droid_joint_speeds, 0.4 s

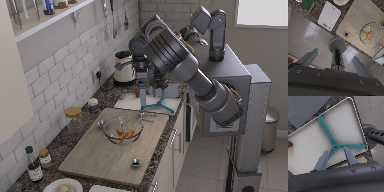R joints 99 96 -120 125 -73 -12 -119, 259 -537 78, 0 0 -100, -83 56 0, 50. L joints 142 24 -94 121 -77 49 -168, 362 137 464, 0 0 -100, 0 -100 0, 110. Torso joints 877. Base. Camera 367 1242 1063, -1 -88 -48, -100 3 -5

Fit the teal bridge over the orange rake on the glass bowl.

[-0.12, -0.07, -0.14, -0.10, 0.26, -0.08, -0.08, 0.55, 0.00, 0.00, 0.00, 0.00, 0.00, 0.00, 0.00, 0.00, 0.000, 0.000, 0.000, 0.000]
